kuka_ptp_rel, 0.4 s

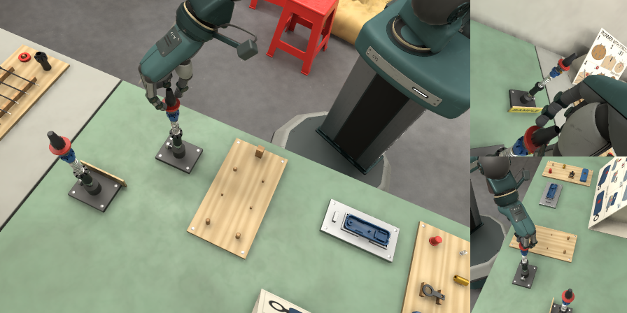R joints 18 23 96 24 0, 645 -171 222, 0 0 -100, 95 -31 0, 10, tips 7 30 125, 24 64 126, 7 44 70. Torso joints 587. Camera 831 161 718, -35 -30 -89, -75 66 7

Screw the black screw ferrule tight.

PTP_REL {A1 -0.02, A2 0.05, A3 -0.05, A4 0.02, A5 0.01}
GRIP(0.0)
SET_thumb({thumb_x 8.8, thumb_y 13.2, thumb_z -2.2})
SET_index({index_x -5.4, index_y -12.6, index_z -3.4})
